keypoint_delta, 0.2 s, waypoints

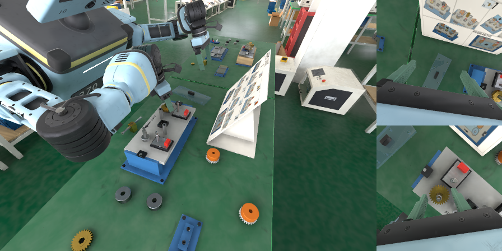R -77 412 553, 23 97 13, 52 -1 -85, 59. L 91 337 788, 29 95 -11, -35 0 -94, 110. Base. Camera 533, 2 69 72, 100 -2 0

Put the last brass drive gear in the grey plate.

R494470485500500502501500503 L499500501500499498502500498 B500500500
